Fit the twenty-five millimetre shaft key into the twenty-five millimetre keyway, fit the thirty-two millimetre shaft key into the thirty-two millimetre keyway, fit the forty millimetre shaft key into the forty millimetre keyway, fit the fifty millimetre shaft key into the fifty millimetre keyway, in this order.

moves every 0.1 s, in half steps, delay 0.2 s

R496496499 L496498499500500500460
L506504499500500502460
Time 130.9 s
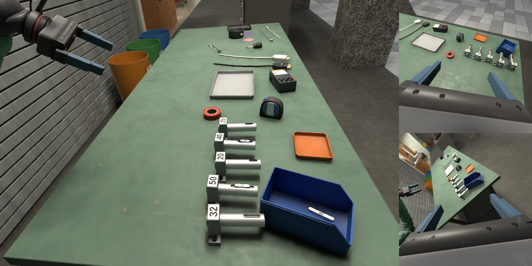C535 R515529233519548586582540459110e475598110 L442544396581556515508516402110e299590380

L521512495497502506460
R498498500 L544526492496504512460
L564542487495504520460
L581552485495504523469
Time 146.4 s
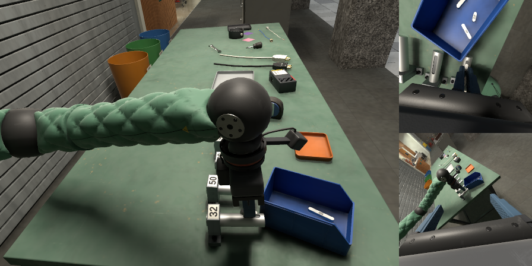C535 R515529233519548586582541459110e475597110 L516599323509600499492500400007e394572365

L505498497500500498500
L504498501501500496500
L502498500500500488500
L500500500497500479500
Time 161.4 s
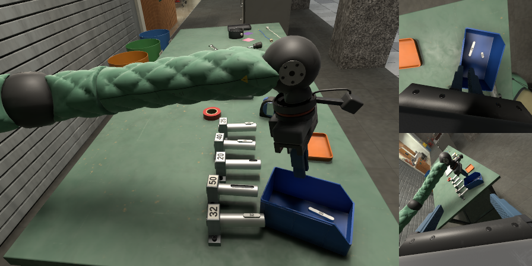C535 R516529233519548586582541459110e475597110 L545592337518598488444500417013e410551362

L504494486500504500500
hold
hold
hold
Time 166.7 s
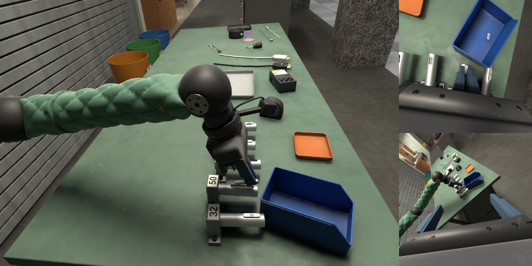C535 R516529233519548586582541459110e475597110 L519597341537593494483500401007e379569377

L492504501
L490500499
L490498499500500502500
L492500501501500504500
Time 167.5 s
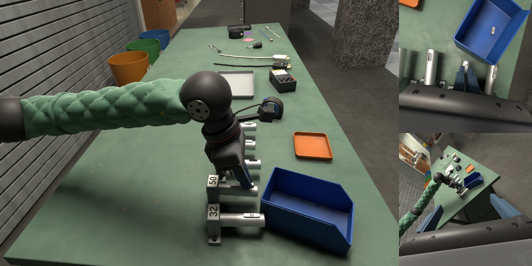C535 R516529233519548586582541459110e475597110 L518600341531595495483500401007e379569377

L498504500501500510500
L498504500
hold
L496500499
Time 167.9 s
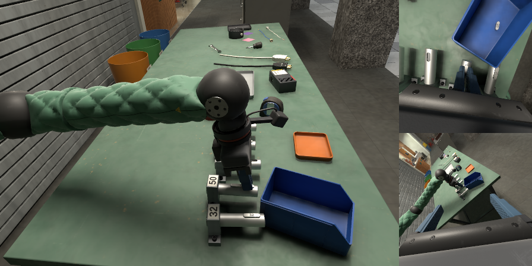C535 R515529233519548586582541459110e475597110 L518601341521598496483500401007e385565375

hold
hold
L498500500
hold
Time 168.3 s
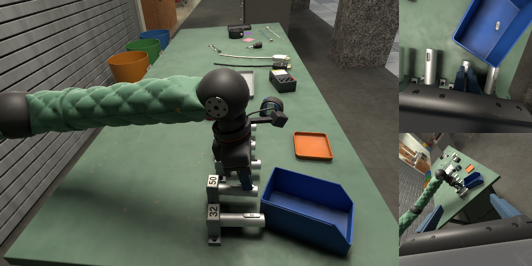C535 R516529233519548586582541459110e475597110 L518601341520598496483500401007e385565375

hold
L498498500
L498498500500500498513
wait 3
L496492497
L496480497
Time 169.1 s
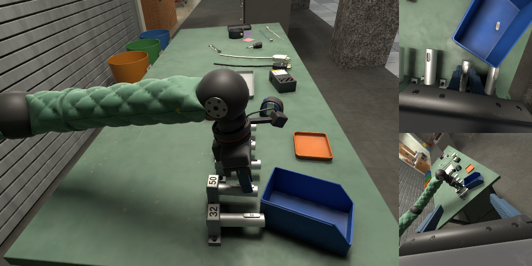C535 R516529233519548586582541459110e475597110 L518602342521598496484500401020e385565375

L492464499500498500540
L478442495499494494540
L460424486498492486540
L440420481499488482540
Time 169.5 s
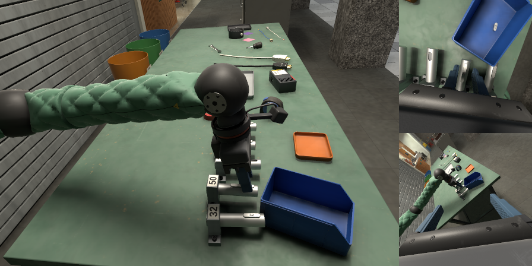C535 R516529233519548586582541459110e475597110 L517598341521598497484500401041e385564376

L431430476499486482530e446514523
L433438476499486482500
L442450480498488484500
L460462486498492488500
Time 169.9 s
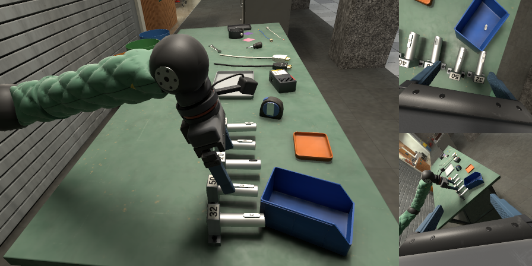C535 R515528233519548586582540459110e475598110 L506582337533594498493501400110e374564383

L475478490499496494500
L487488494
hold
hold
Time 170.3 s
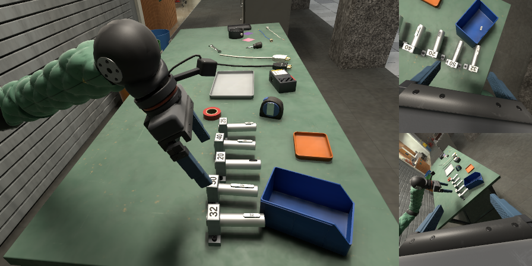C535 R516529233519548586582541459110e475598110 L497574334542591500499500400110e366565386

hold
L496496499
hold
hold
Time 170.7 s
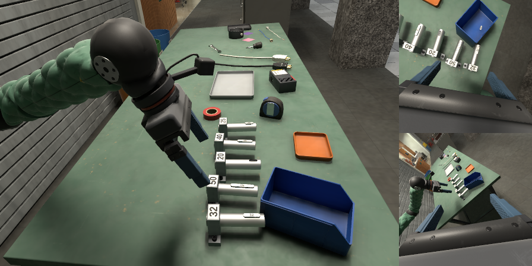C535 R516529233519548586582541459110e475597110 L496574334542591500499500400110e366565386

hold
hold
hold
hold
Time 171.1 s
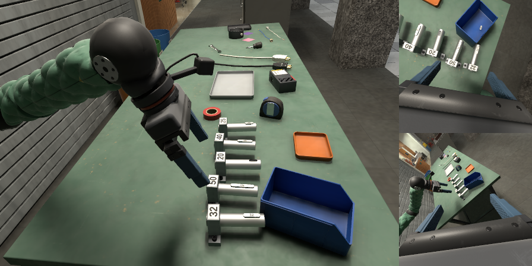C535 R516529233519548586582541459110e475598110 L496574334542591500499500400110e366565386

done
